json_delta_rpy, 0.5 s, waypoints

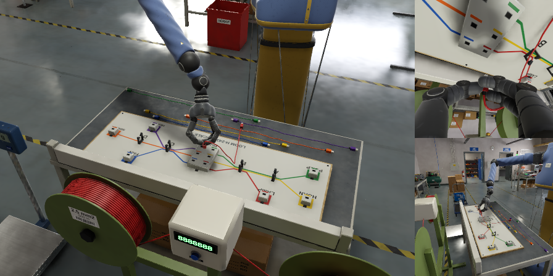R 813 -372 159, 60 13 -79, -18 98 3, 0, tips 0 -13 161, 15 -1 157, -15 15 162. Base. Camera 1975 -198 1184, -76 -10 -64, -13 99 0

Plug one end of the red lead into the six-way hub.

{"arm": {"position": {"x": 1.4, "y": -4.5, "z": 0.2}, "rotation": {"roll": 2.6, "pitch": 1.3, "yaw": 32.3}, "thumb": {"thumb_x": 0.0, "thumb_y": 19.0, "thumb_z": -13.0}, "index": {"index_x": 0.0, "index_y": -8.1, "index_z": -6.0}, "middle": {"middle_x": 0.0, "middle_y": -26.0, "middle_z": -18.0}}}
